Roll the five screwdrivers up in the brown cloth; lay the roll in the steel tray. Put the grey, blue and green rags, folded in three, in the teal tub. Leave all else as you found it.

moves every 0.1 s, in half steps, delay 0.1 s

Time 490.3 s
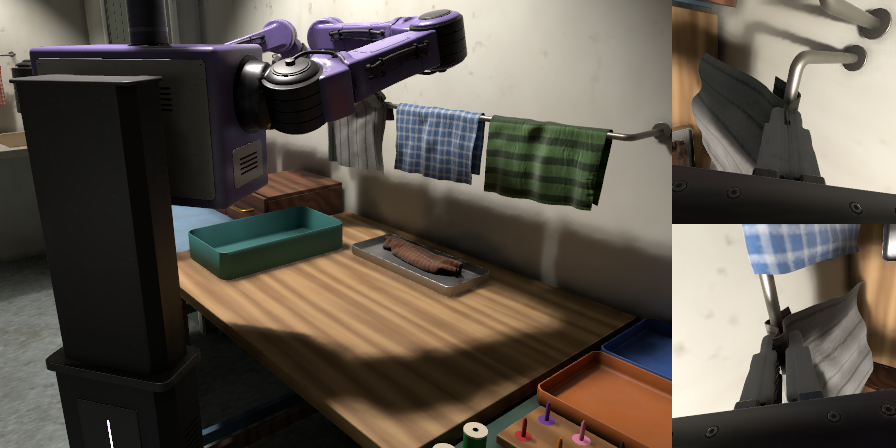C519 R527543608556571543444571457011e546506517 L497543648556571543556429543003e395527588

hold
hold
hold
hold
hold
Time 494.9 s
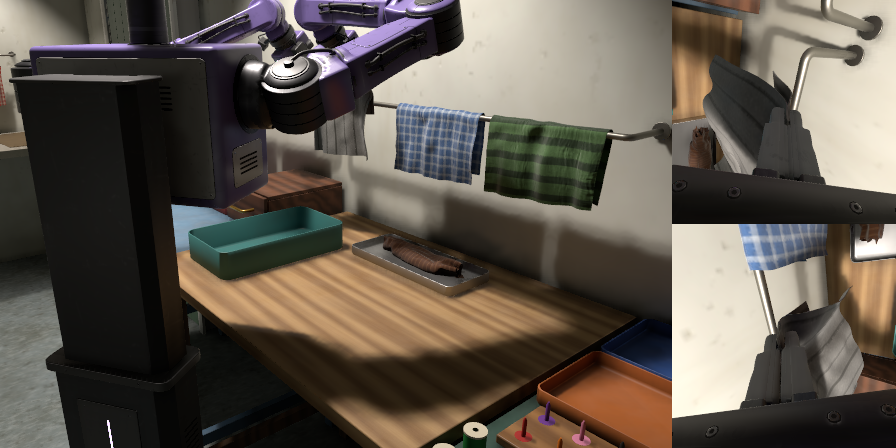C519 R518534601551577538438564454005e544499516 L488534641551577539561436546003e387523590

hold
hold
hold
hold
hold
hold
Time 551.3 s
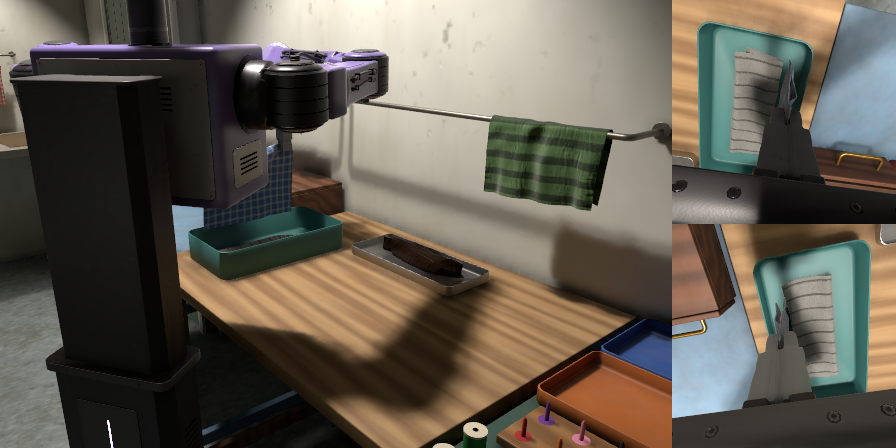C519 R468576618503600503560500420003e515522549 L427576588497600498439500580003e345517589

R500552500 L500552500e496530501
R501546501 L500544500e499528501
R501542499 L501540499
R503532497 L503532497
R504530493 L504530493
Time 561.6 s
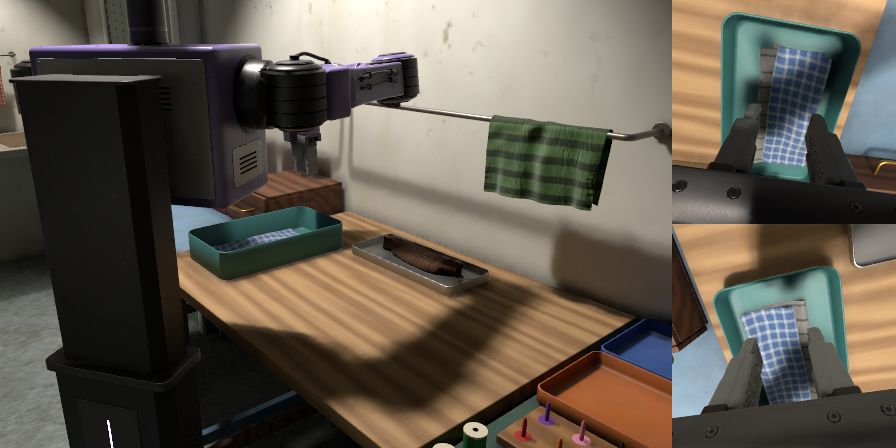C519 R482587609508600505558500418044e529524540 L440587579497600498442500582044e359525593

R527450490510512510500 L518446510513514504500e530466501
R544422484516518515507 L531418514520520508508e548442500
R554410480519520518500 L540406514524524510500e555430495
R556410477519522518506 L543406514526524511507e557428491
R556412480519522518500 L541410518524524510500e555434487
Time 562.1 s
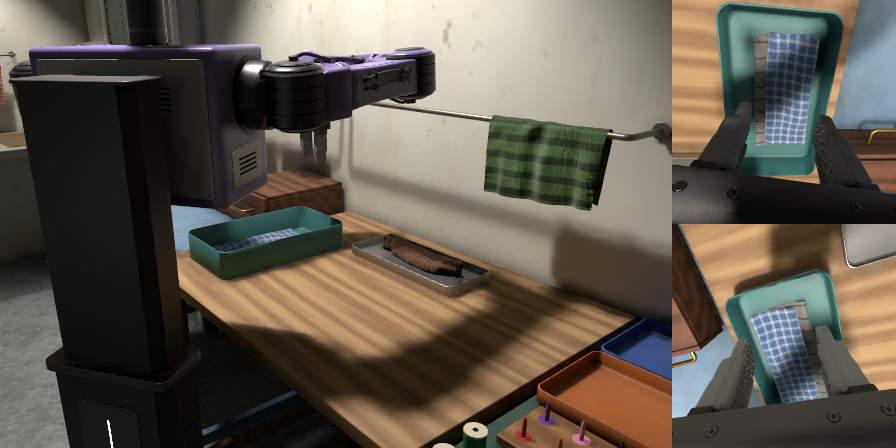C519 R489574606499599515548513413064e541519529 L446573582493599511453488587065e368513592

R555416481517522517507 L541416521524524510506e554438483
R555420481517522517500 L541420524526526508500e551444480
R556426480520524514505 L545424522527526507505e548454480
R561428478526526511500 L548428522528526505500e544464481
R561430478530528507505 L550432524530526504505e544472481
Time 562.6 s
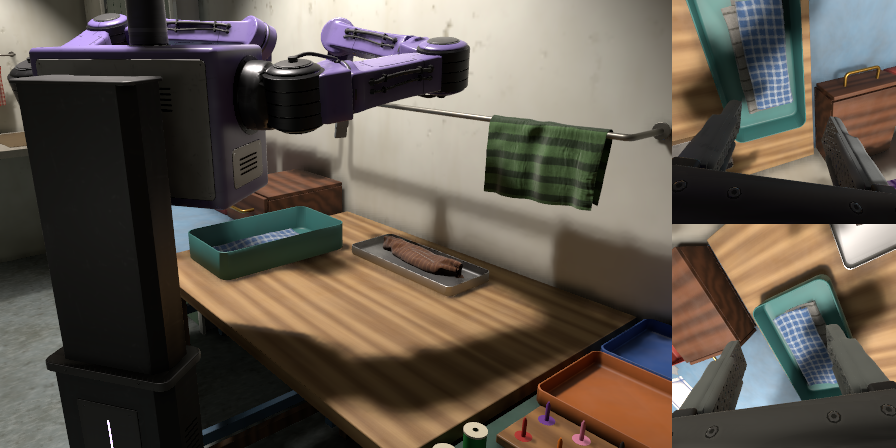C519 R501557602491595529531530410076e549517515 L454556586491595529470469590077e378503589

R562432480530528504500 L551434525530528504500e541476481
R562436480530528504506 L553436526530528504505e539482483
R562438480530528504500 L554440528530528504500e539490486
R565442480530528504505 L557444531530528504506e540500488
R566444478530528504500 L560448531530528504500
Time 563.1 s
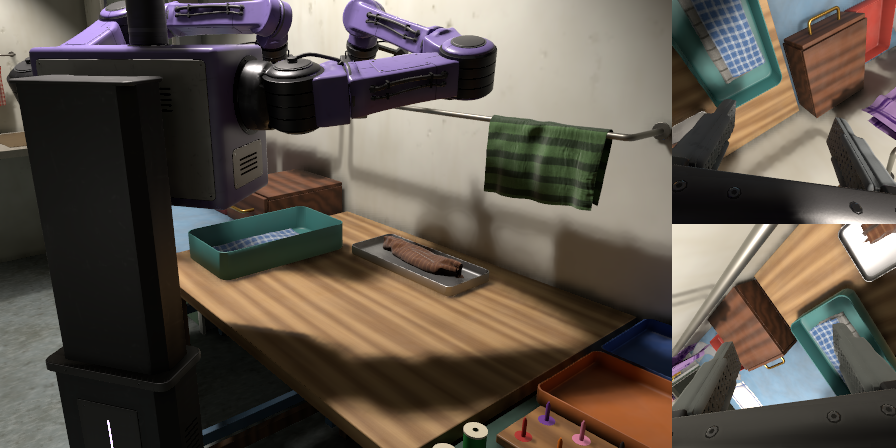C519 R515542597496586552510552415087e555517497 L466541592496586551491449585087e387498585

R554456483524524504500 L548460525525522503500
R531474488 L527478515
L509492506
hold
hold
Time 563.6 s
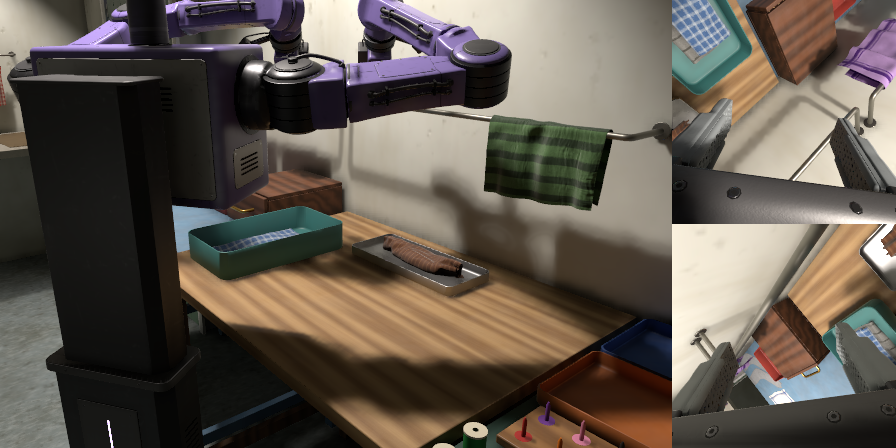C519 R525533593503577564496564424092e557518486 L475533596502577564503436577093e393498583

hold
B500500497
L500500500 B500500490
B500500479
R501500499 L501500499500502500500 B500500468
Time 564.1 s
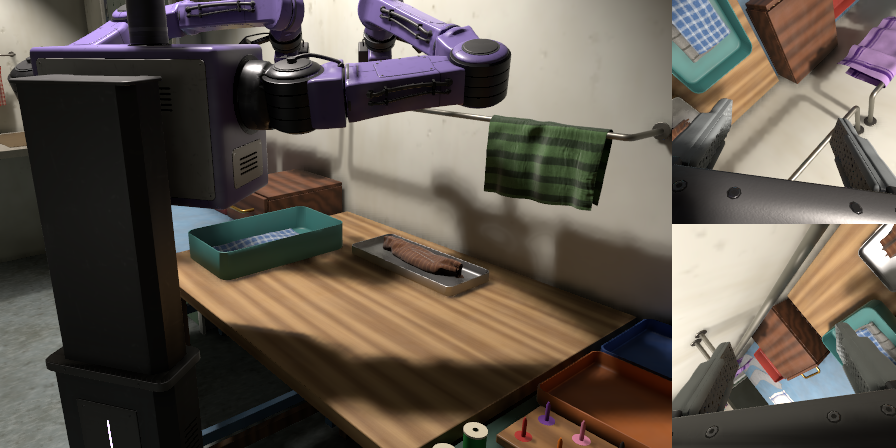C519 R527533592504577564495564423092e557518482 L477533595504577564504436577093e396498584

B500500458
B500500449
R503498497 B500500441
L501500499 B500500434
R501498499500502500500 B500500428
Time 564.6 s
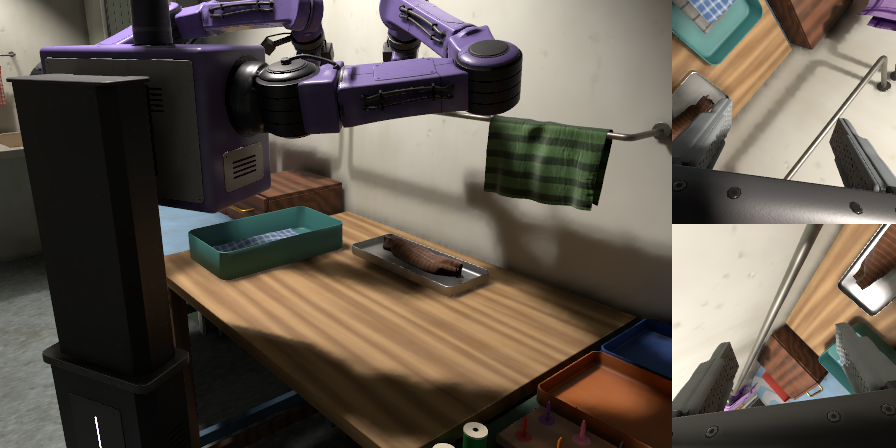C519 R542533574514577563483564425092e555518463 L494533585514577562517436575093e410499586

R500500497 B500500423
B500500420
L500498497 B500500419
B500500420
B500500421
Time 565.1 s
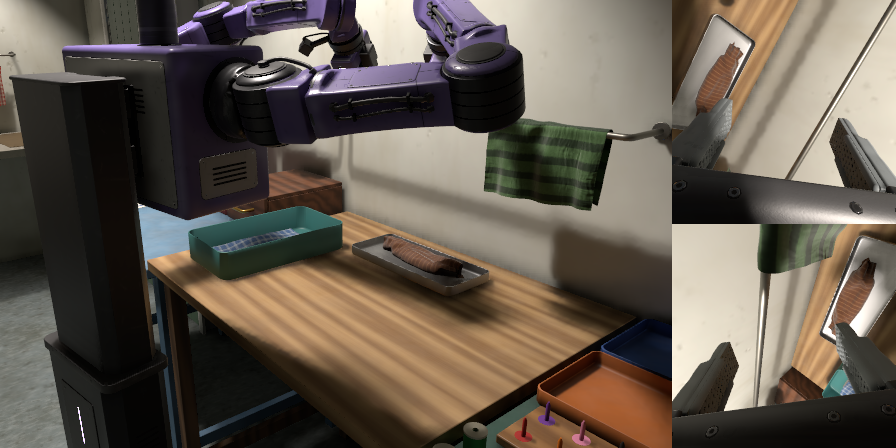C519 R563533536531577556462564433092e543518425 L519534560531577556538436567093e439499585

B500500424
B500500429
L499500501 B500500435
B500500443
B500500451
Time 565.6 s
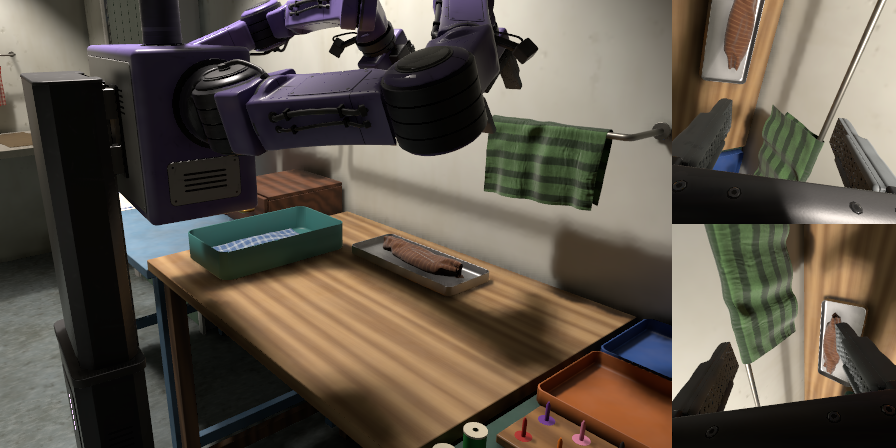C519 R571533495545577545446564446092e522518394 L536533530545577545554436554093e466499576

R499500504 B500500460
L499500504 B500500470
B500500481
L499500504
R500498506500498500500 L499500504
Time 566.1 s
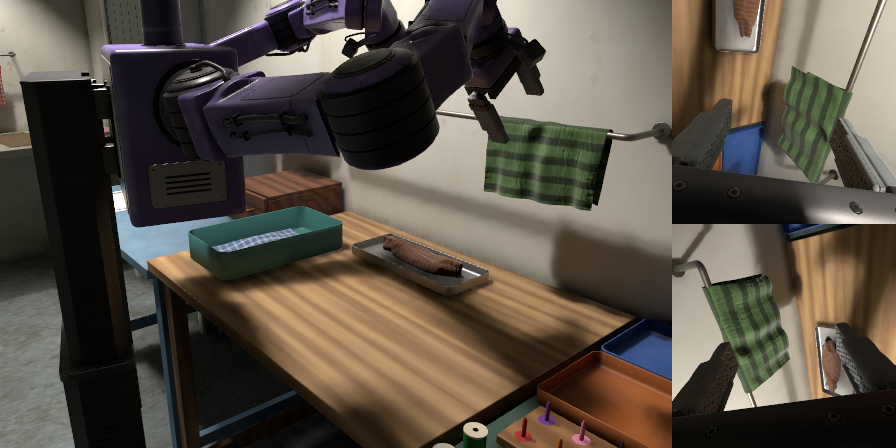C519 R571533475551577539439564454092e509518381 L541533514551577539561436546093e478499569

hold
hold
R500500500
hold
hold
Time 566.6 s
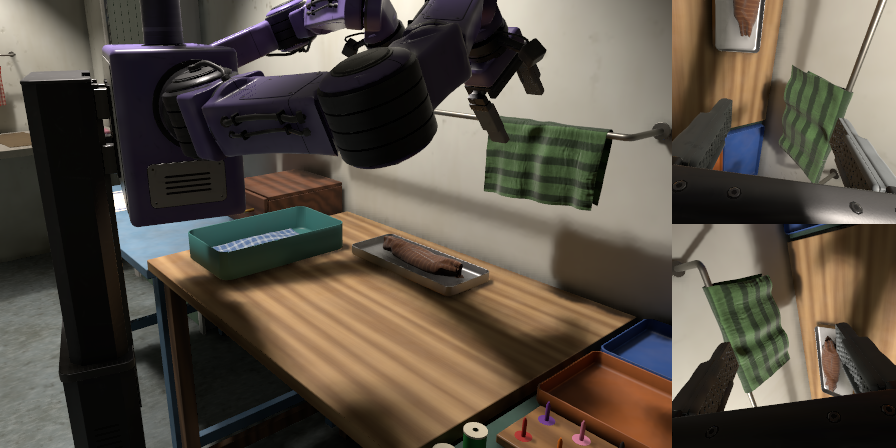C519 R571533475551577539439564453092e509518381 L541533515551577539561436546093e478499570

hold
R535502515501500499500 L534502514501500499500
R572502529504500496500 L568502528504500496500e514534494
R596508539504500493500 L591506536506500494500e520548491
R599512542506500491500 L592510540504500493500
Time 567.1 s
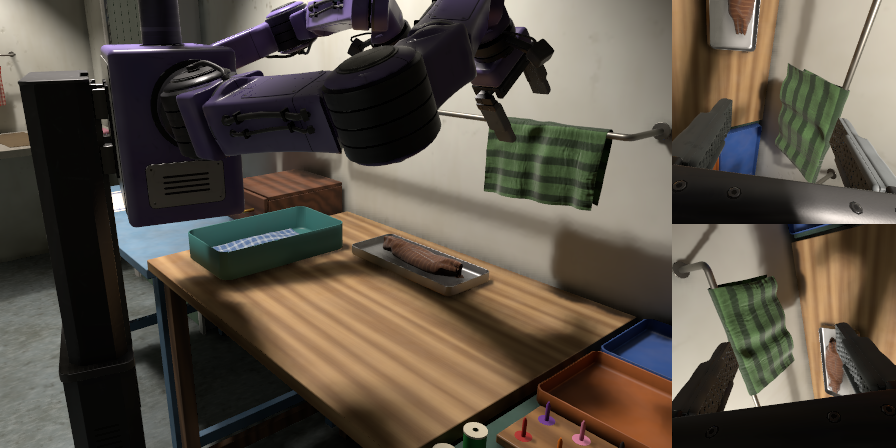C519 R576533477552576540440565454092e512517384 L545533516552576539560435546093e479501569

R588514542506500491500 L584512538504500493500
R575514540506502491500 L572512538506500491500e511534491
R563518539 L562514536e508532494
R557526539 L557518539503500494500e507530499
R553536541503500497500 L553528538e506526500
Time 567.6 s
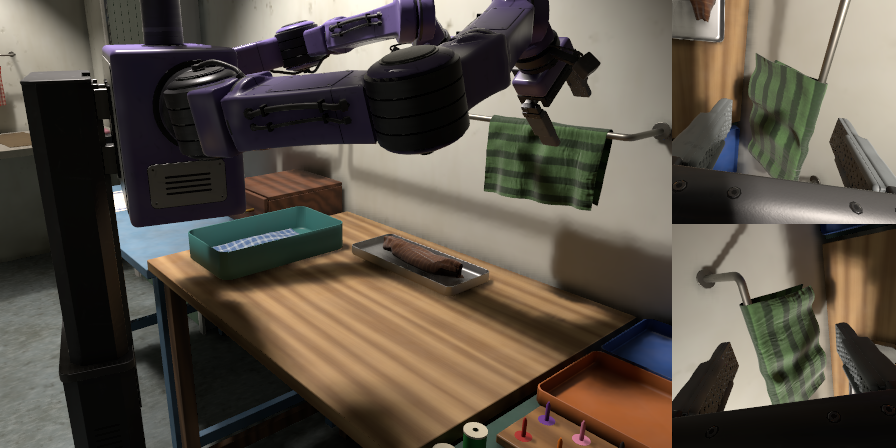C519 R595536486556572542443570457092e520517395 L564536525555572542557430543093e482509567

R548542539 L548536536e506524500
R543542534501500499500 L541540532e504526501
R537538528 L536538529e504524501
R531536525 L531534525e504522499
R530534524 L530532524
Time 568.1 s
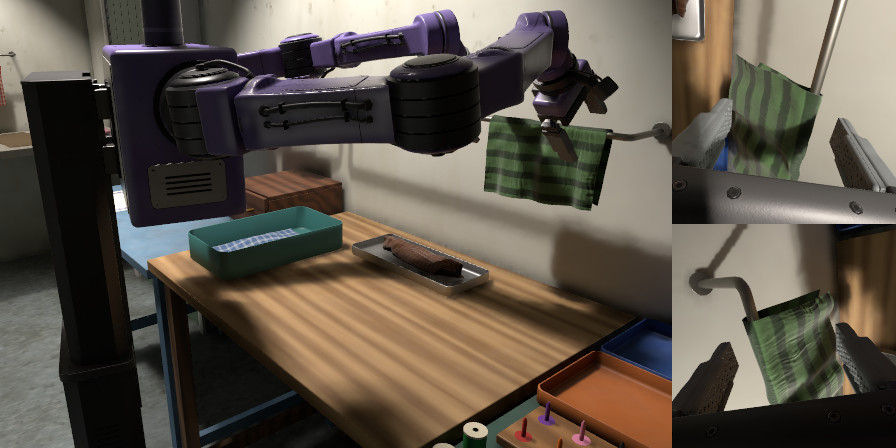C519 R606545494556571543443570457092e526520404 L575544532556571543557430543093e483515566

R530534524 L528530522
R528532522e514514534 L528528522
R527530521e513516532 L527528521
R524528521e512516531 L524528518
R524526518 L523526517
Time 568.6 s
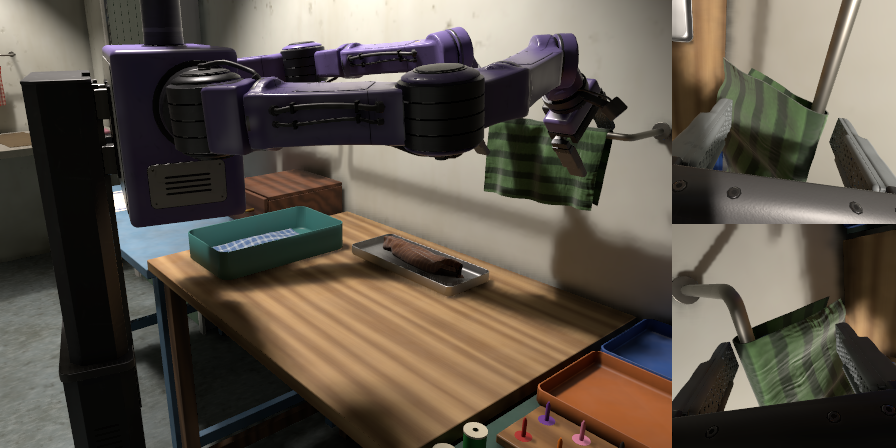C519 R613553499556571543443571457092e529522411 L581551538556571543556430543093e484519565

R521526518 L518526515
R518526515 L517524514
R516524513 L516524513
R513522510 L514522511
R510520507 L510518510
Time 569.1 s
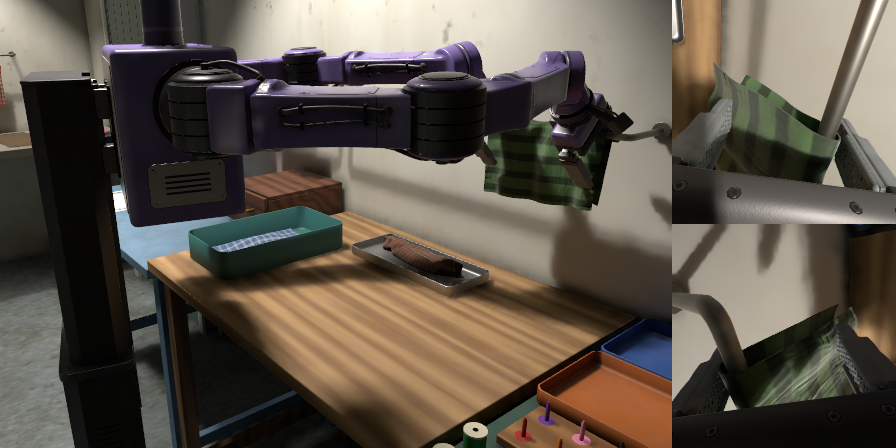C519 R618559503556571543444571457092e531525417 L586557541556571543556430543093e485521563

R506514506 L506510506
L501504501
hold
R499500499500500500497 L499500499500500500497
hold
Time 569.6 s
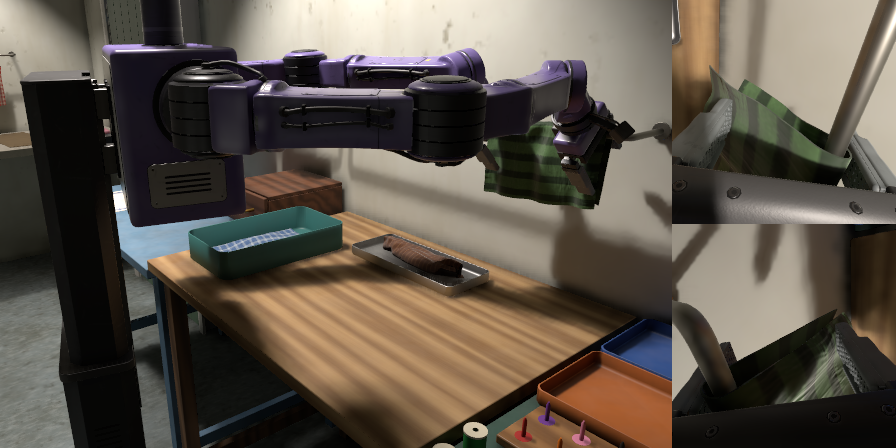C519 R619562504556571543444571457092e531526419 L587559542556571543556430543093e485522563

R500500500500500500497 L500500500500500500497
hold
R500498500500500500497 L500500500500500500497
hold
R499498499500500500497 L500500500500500500497
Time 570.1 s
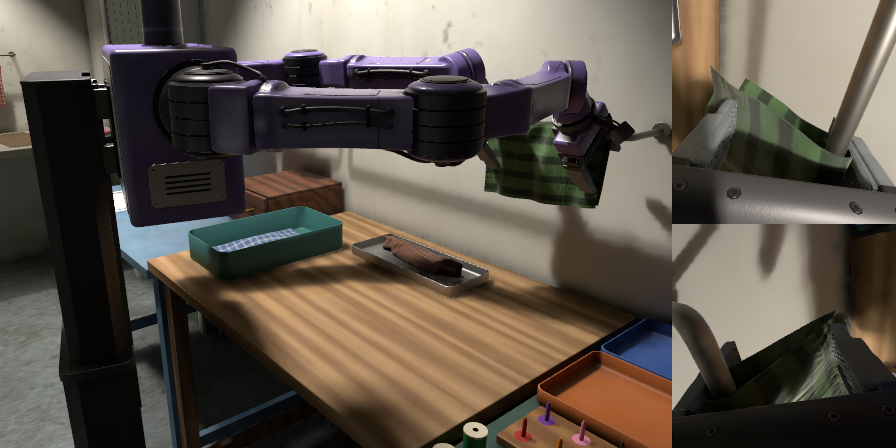C519 R619562504556571543444571457083e531526419 L587559542556571543556430543084e485522563

hold
R500500500500500500497 L500500500500500500497
hold
R499500501500500500497 L499500501500500500497
hold
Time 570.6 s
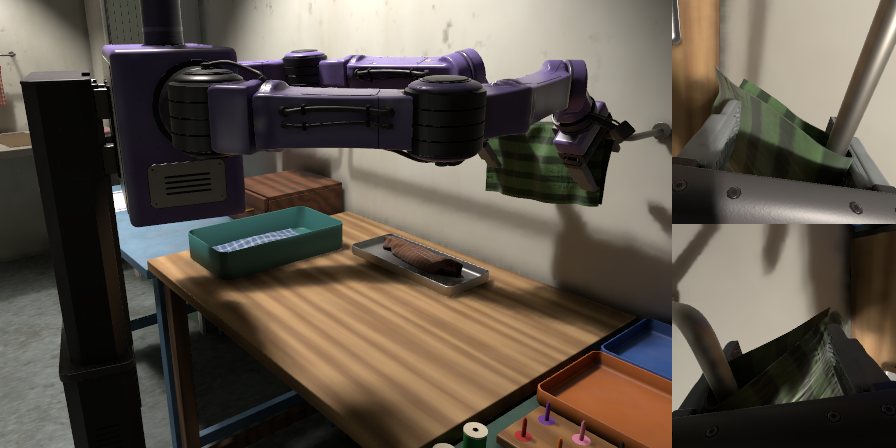C519 R619561504556571543444571457077e531526419 L587559542556571543556430543078e485522563

R499502499500500500497 L499500499500500500497
hold
R499504499500500500497 L497500497501500499497
hold
R497504497
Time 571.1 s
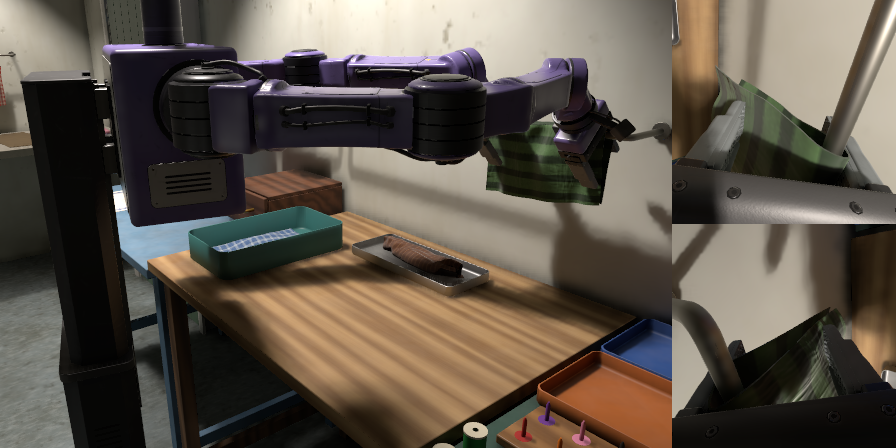C519 R620561504556571543443570457070e531525419 L588559543556571543556429543070e485522563

hold
hold
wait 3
R493498493 L494498492
R490492490 L491494489
R487488487 L489490489
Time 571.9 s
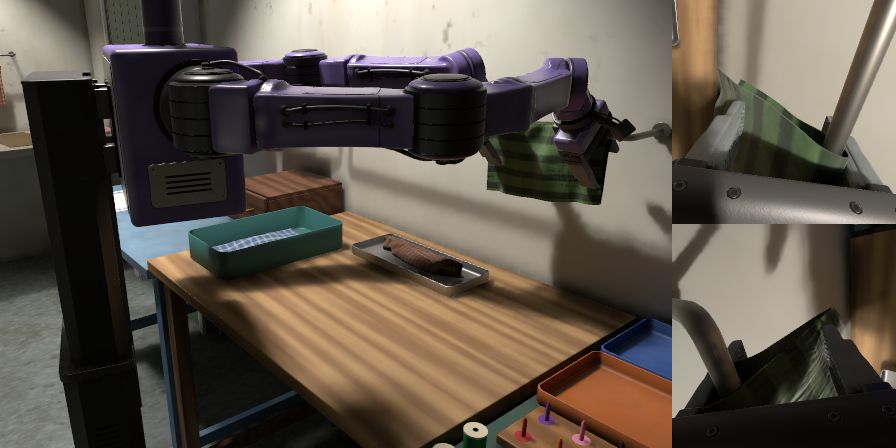C519 R619561504556571543443570457071e531525419 L588559543556571543556429543070e485522563

R486486486 L487488487e499504507
R483486486e496504479 L486488486
R483486486e494504480 L487490487
R486488486 L489490489500500500500
R486488486 L489490486
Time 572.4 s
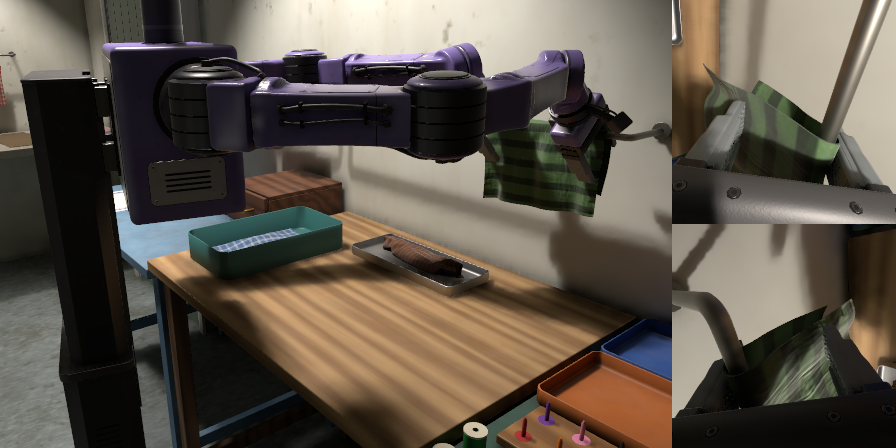C519 R617558502556571543443570457071e530524416 L586556541556571543556429543071e485522564

R484486485 L486488486
R484484485 L486488486500500500497
R484486485 L487488487
R483486486 L487488487
R484486485 L486490486
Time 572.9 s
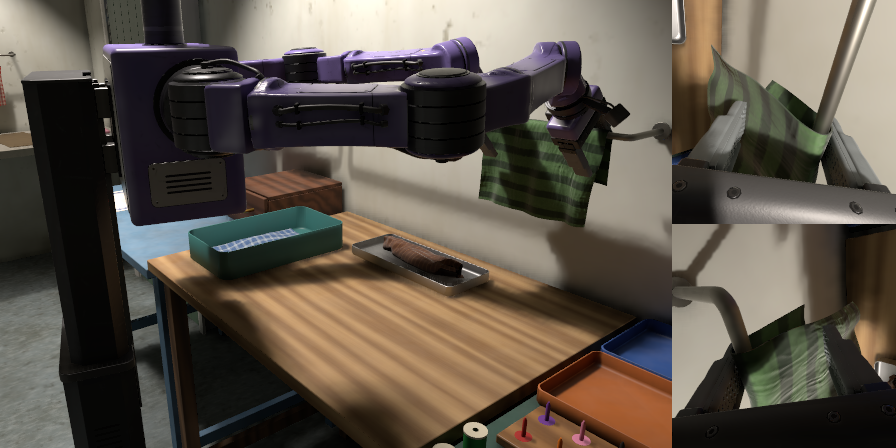C519 R614554500556571543444570457070e529523412 L584554540556571543556430543068e484521565

R486488486500500500497 L487490487
R491492492500500500496 L493494490500500500497
L497500494500500500496
L497502494
hold
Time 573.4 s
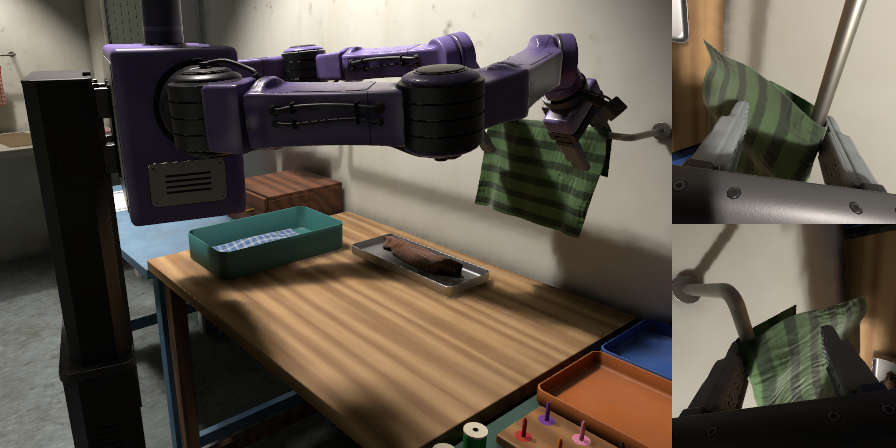C519 R612552499556571543444571457067e528522410 L582552539556571543556429543065e484520565

hold
hold
hold
hold
hold
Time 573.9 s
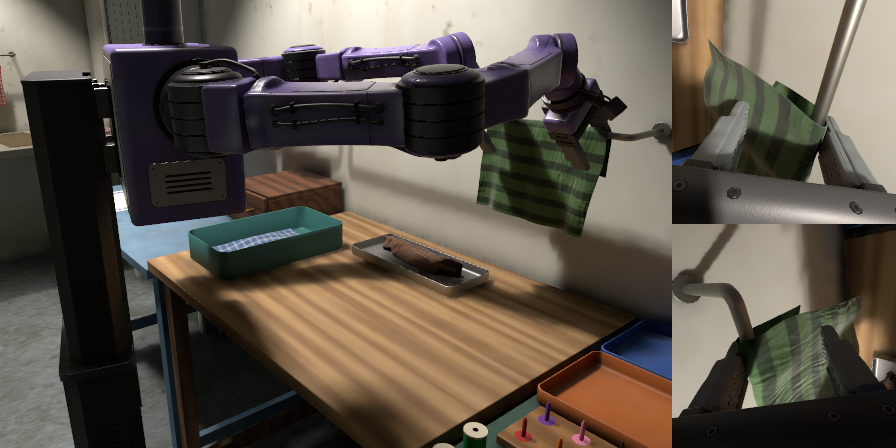C519 R612552499556571543444571457067e528522410 L582552539556570543556429543065e484520565

hold
hold
hold
hold
hold
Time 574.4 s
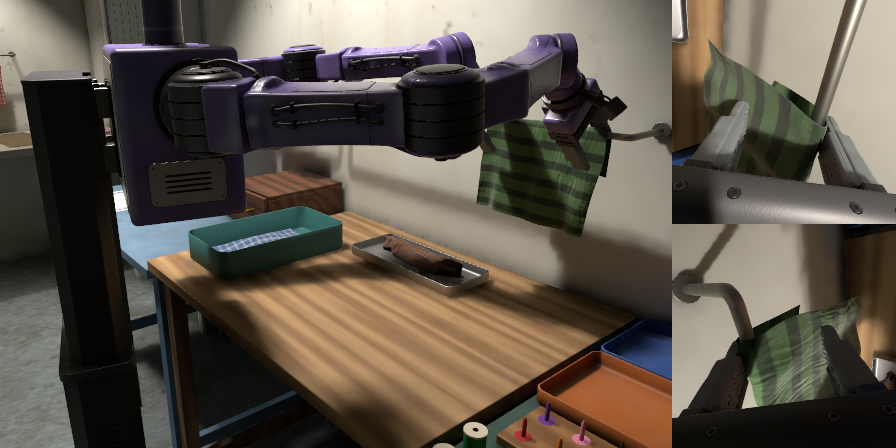C519 R612552499556571543444571457067e528522410 L582552539556570543556429543065e484520565

hold
hold
hold
hold
hold
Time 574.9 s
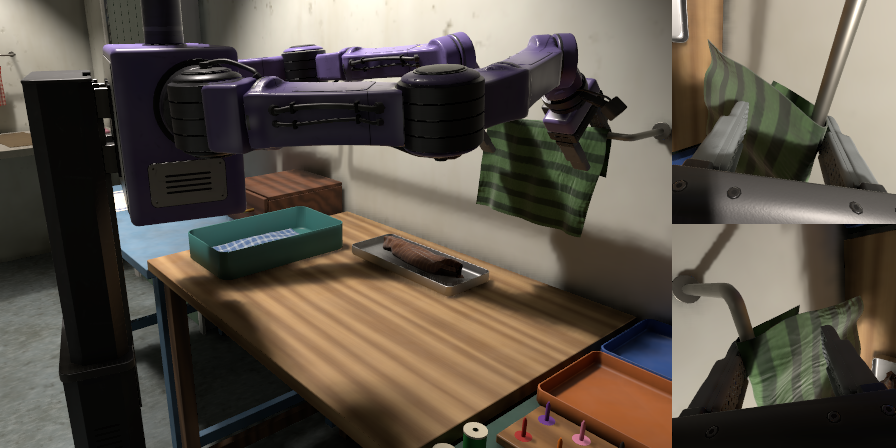C519 R612552499556571543444571457067e528522410 L582552539556570543556429543065e484520565

hold
hold
hold
hold
hold
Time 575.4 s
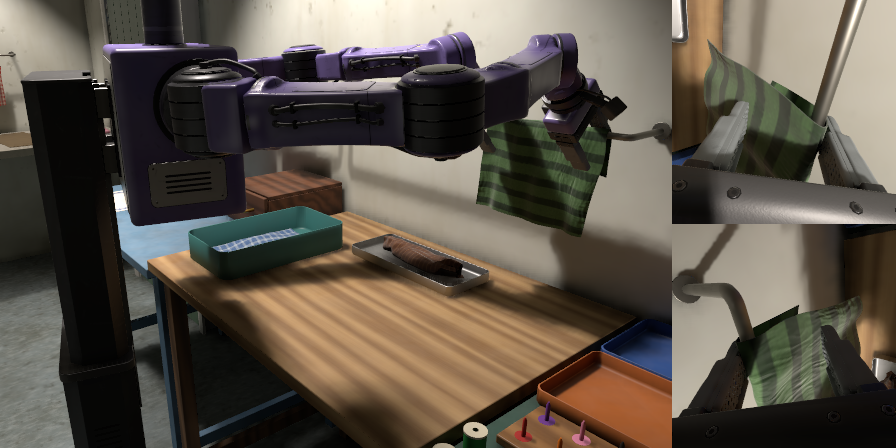C519 R612552499556571543444571457067e528522410 L582552539556570543556429543065e484520565

hold
hold
hold
hold
hold
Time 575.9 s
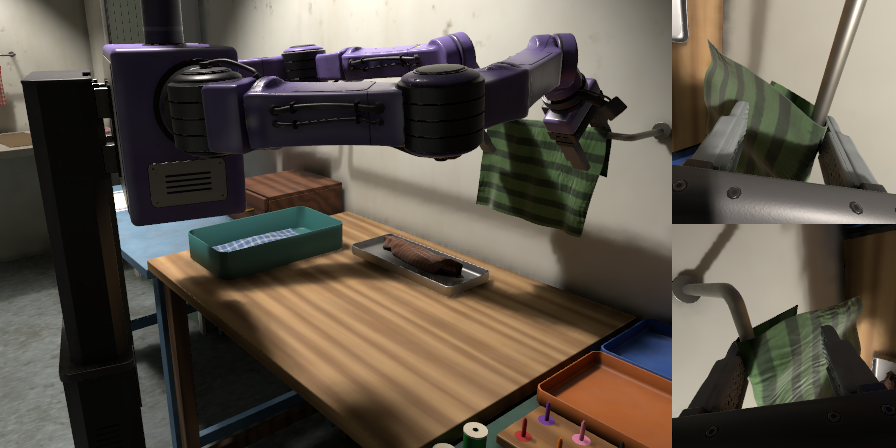C519 R612552499556571543444571457067e528522410 L582552539556570543556429543065e484520565

hold
hold
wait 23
R497502497500500500503 L496502496500500500505
R500498500 L499500496
R504492501500500500497 L503494503500500500497
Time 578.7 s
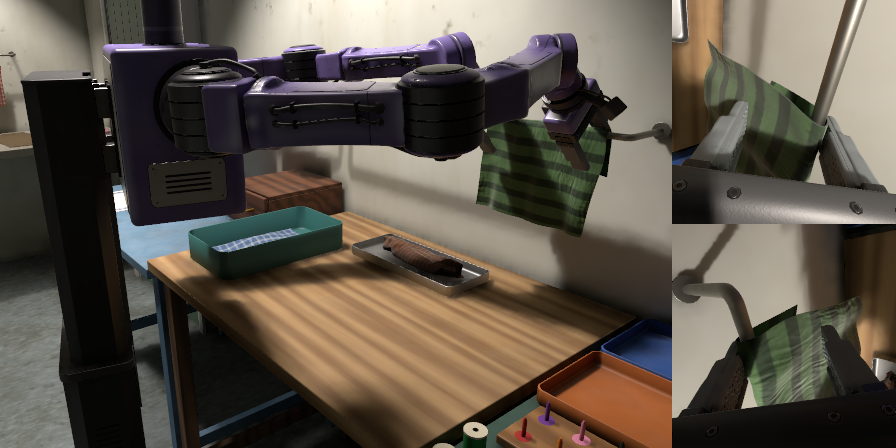C519 R612552498556571543444571457070e528522410 L582552538556571543556429543070e484520565

R507490504 L509490506
R509490508500500500497 L509490508500500500497
R509488508 L510488507
R509488508500500500497 L509488506500500500497
R507488507 L509488506
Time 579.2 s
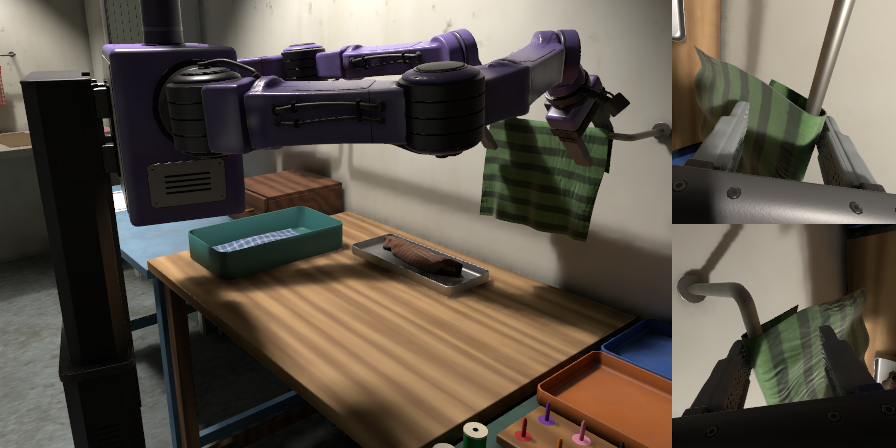C519 R614550499556571543444571457064e529521412 L583550539556571543556429543064e484519564

R509490506500500500497 L507490507500500500497
R510490507 L509490508
R509490508500500500497 L509490508500500500497
hold
R501496501500500500497 L503496503500500500497
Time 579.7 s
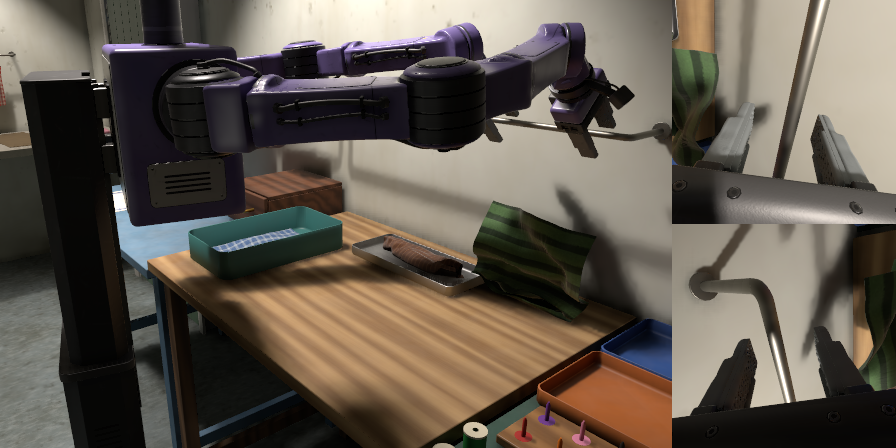C519 R616548501556571543444571457055e530520415 L586548541556571543556429543055e485518563

hold
R500500500500500500497 L499500499500500500497
R500500500
R500500500500500500497 L500502500500500500497
hold
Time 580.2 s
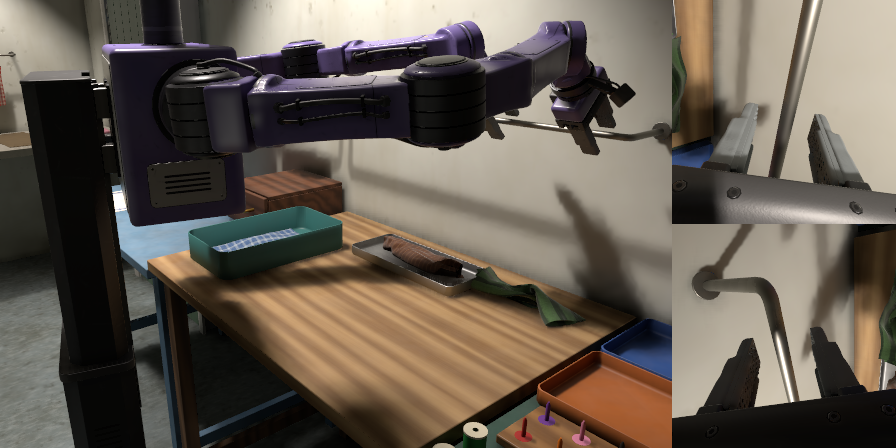C519 R616547501556571543444571457049e530520415 L586547541556571543556429543049e485518562

R500500500500500500497 L500500500500502500497
hold
R500500500500500500497 L499498501500500500497
hold
R499500501500500500497 L500500500500500500497
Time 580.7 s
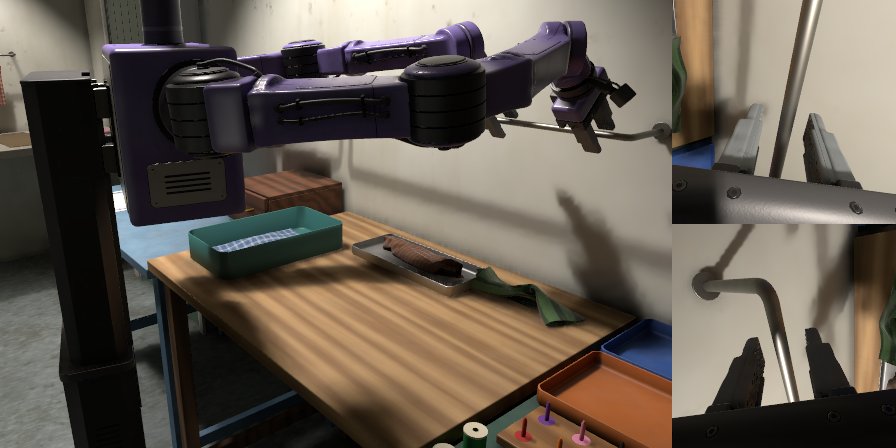C519 R616547501556571543444571457040e530520415 L586548541556571543557429542040e485518563

hold
R500500500500500500497 L500500500500500500497
hold
R500498500500500500497 L500500500500500500497
hold
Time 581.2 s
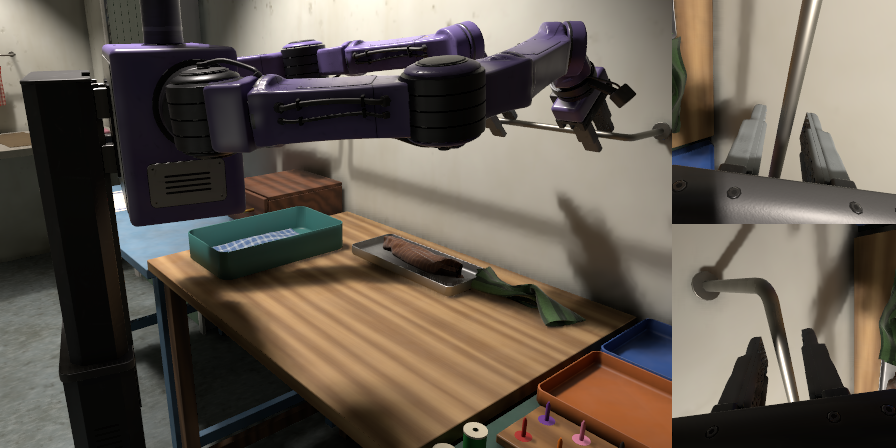C519 R616547501556571543444571457034e530520415 L586548541556571543557429543034e485518563

R499500501500500500497 L499500499500500500497
hold
R500500500500500500497 L499500501500500500497
hold
R500498500500500500497 L500500500500500500497
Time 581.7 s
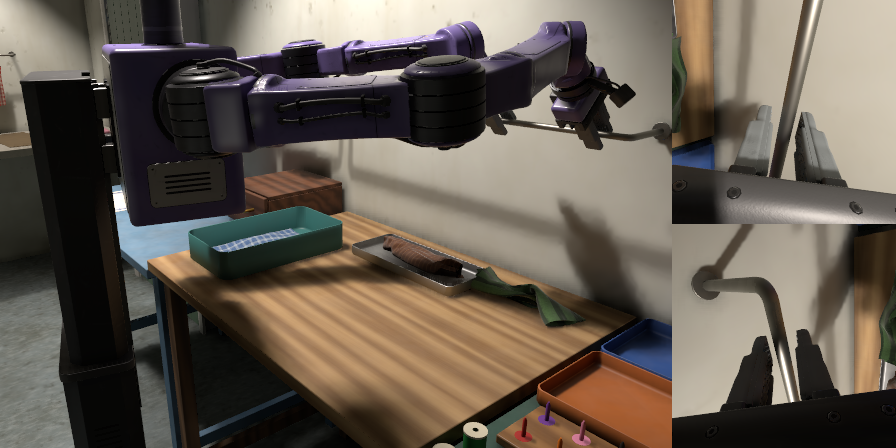C519 R616547501556571543444571457025e530520415 L586548541556571543557429543025e485518563

hold
R500500500500500500497 L499500499500500500497
R499500499
R499500499500500500497 L500500500500500500497
hold
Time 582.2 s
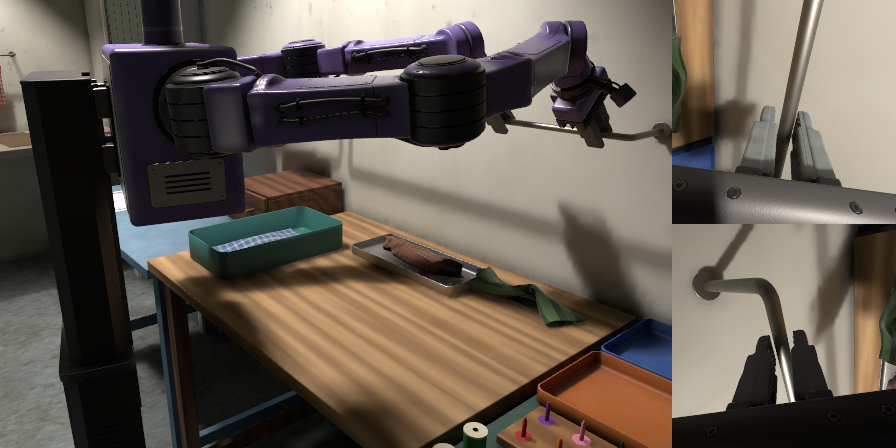C519 R616547501556571543444570457019e530520415 L586548541556571543557429543019e485518563

R500500500500500500497 L500498500500500500497
hold
R499500501500500500497 L499500501500500500497
hold
hold
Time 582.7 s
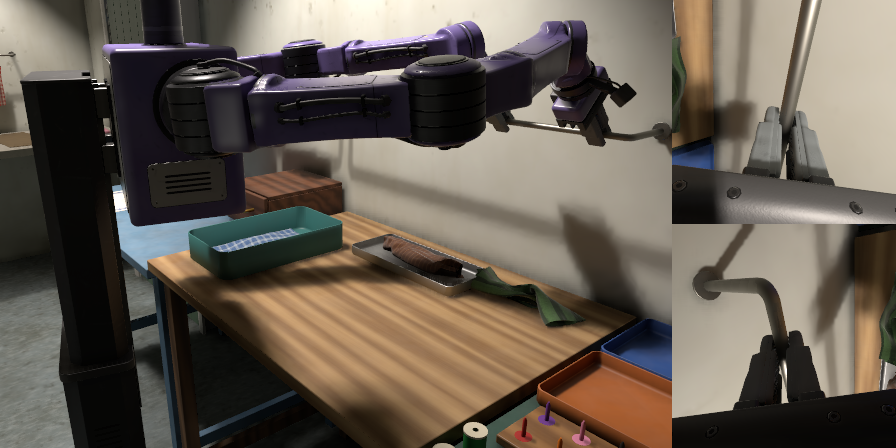C519 R616547501556571543444571457012e530520415 L586547541556571543556429543012e485517562

hold
R497500500500502500524 L497500500500500500524
hold
hold
hold
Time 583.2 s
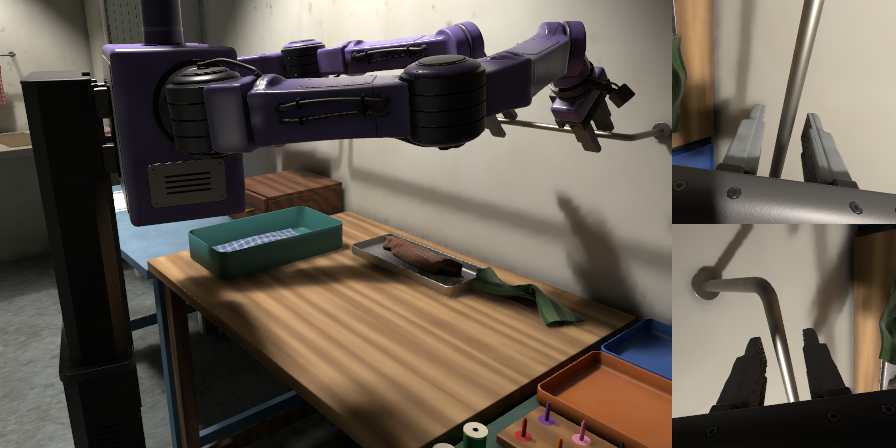C519 R616547501556571543443571458036e530520415 L586548541556571543556429543036e485518563

R496490496 L497490497
R489470489e496496487 L490472490
R477460483 L482462485
R469464478 L472462480
R459484471497502503500 L467478476
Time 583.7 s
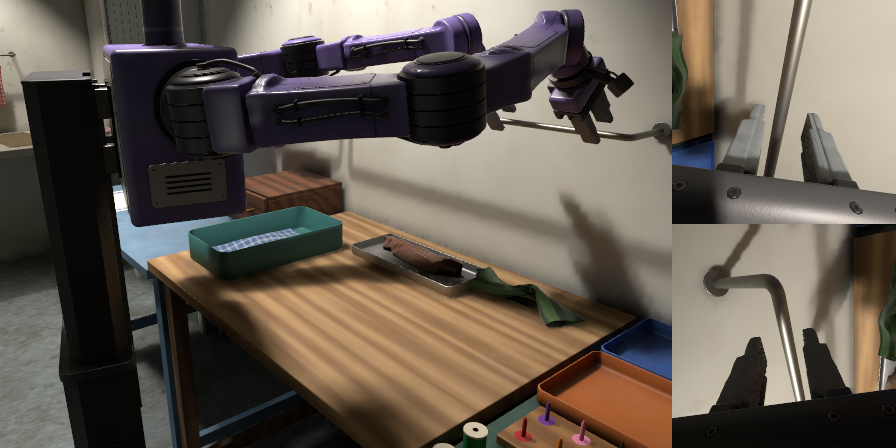C519 R613543499557571542443571458036e529519413 L584543539556571543556429543036e484516563

R453508462494508509500 L463496472501498499500e496498513
R447534459492514511500 L459516468503496497500e496512516
R446554458492516514500 L452534464504496496500
R450560462490518516500 L450548462504496496500
R457558469489520520500 L455556466504496496500
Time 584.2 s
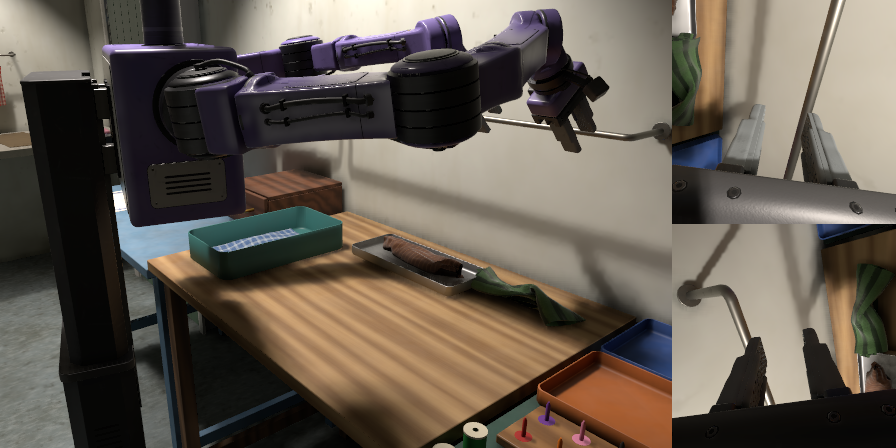C519 R601549490554577533434564460036e525518403 L573546531557568545553427542036e483516567

R467552479487522524500e503504506 L462558471504496496500
R474548486489524526500 L470560476504496496500e503524497
R477550492490524527503 L479562479e504526493
R479548493490524527500 L484566479503498497500e504532490
R480546494490524527500 L489568477503498497500e506528483
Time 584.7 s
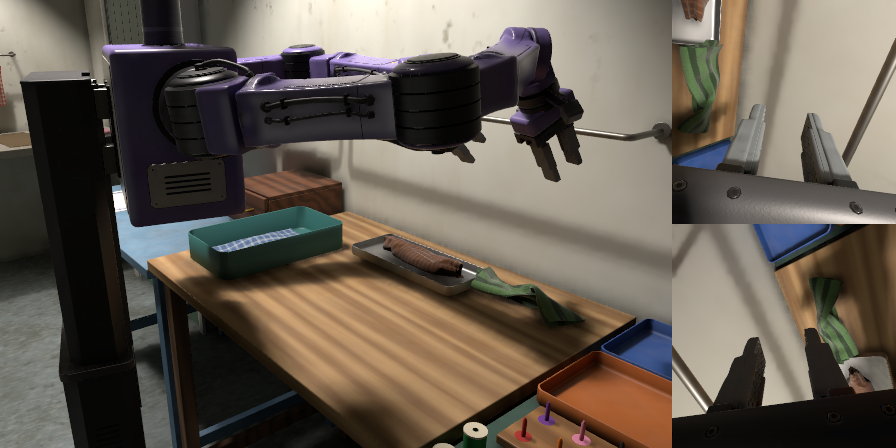C519 R595560487543589518417546469039e527519406 L567560526558565549550424542036e484521566

R482546499490524527500 L490574476504498496500e507534479
R483544503490524527500 L496576479504496496500e504536476
R486544506490524527500 L498582482e505538472
R489536506492520523500 L501568487503498497500e503532477
L501540493
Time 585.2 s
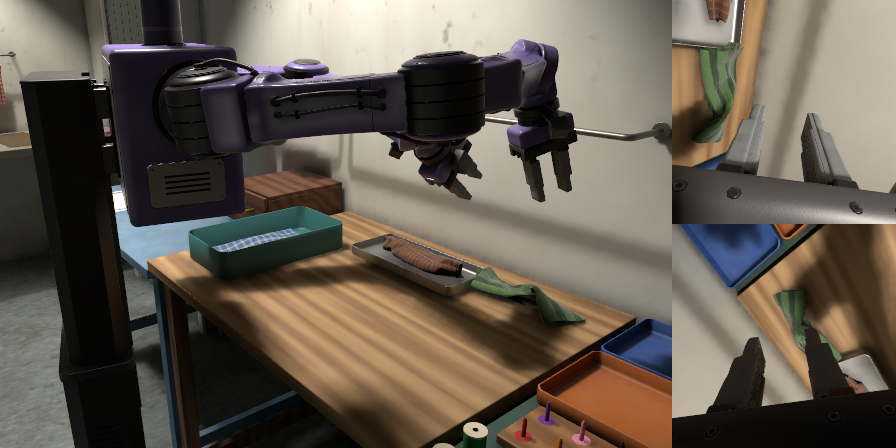C519 R592569487527596506406528482039e529519413 L566575521559562552547422541036e485527561

hold
hold
hold
R500500500
hold
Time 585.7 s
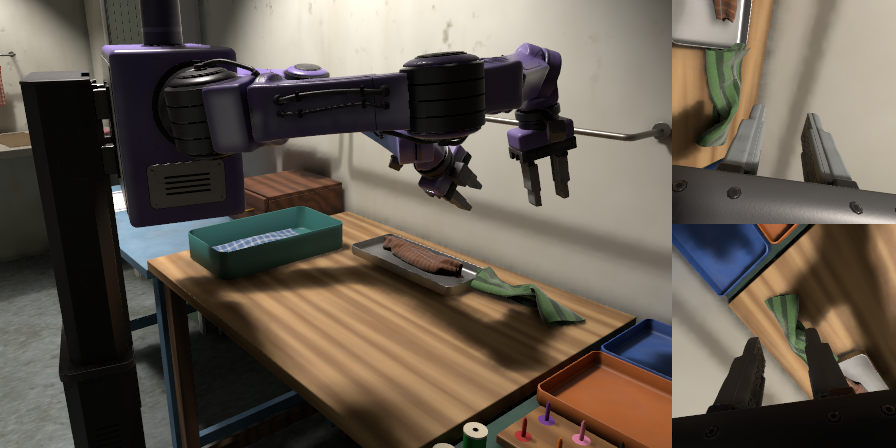C519 R591571487524597504404524485039e530519416 L566579521559561552546421540036e485530560

hold
R501502501
hold
hold
R500500500 L501500501
hold
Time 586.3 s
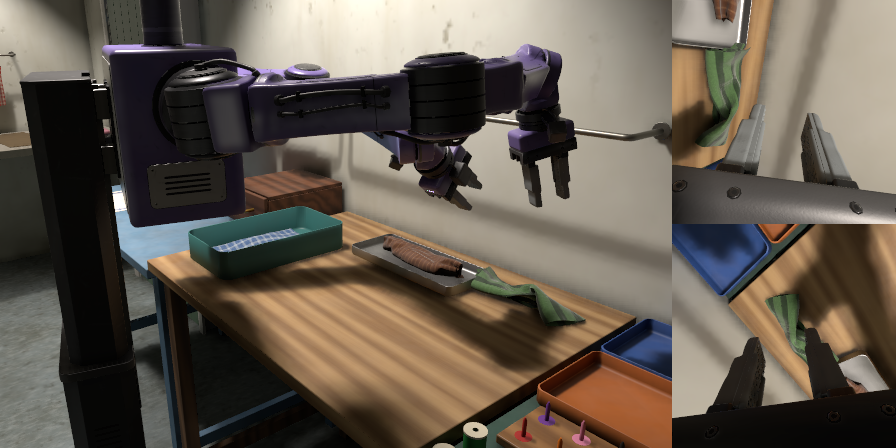C519 R591571487524597504404524485039e530519416 L566579521559561552547421540036e485530560

hold
hold
R500506500 L500506500
R500518500e500514500 L499518501e500518500
R500534500e500528500 L499532501e500532500
R500548500e500540500 L500548500e500544500
